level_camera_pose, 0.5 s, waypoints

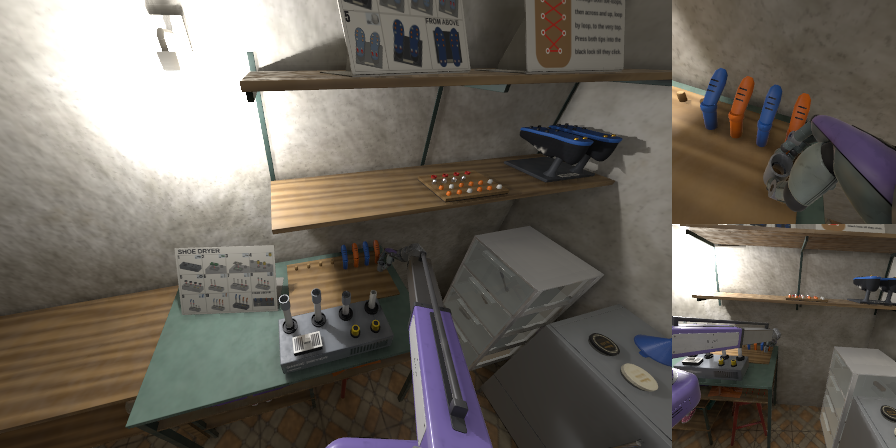R 233 851 791, -41 91 -5, -13 0 99, 27, tips 15 23 122, 23 65 123, 6 65 123, -8 29 72, -16 31 62. Base. Camera 922, 0 60 80, 100 0 0
R558713448459591495487500599027t500500500i500500500m500500500r500500500l500500500 B500500500

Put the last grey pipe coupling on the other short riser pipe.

R557710445459591494484500599012t501510498i499496499m500495498r500499494l500501497
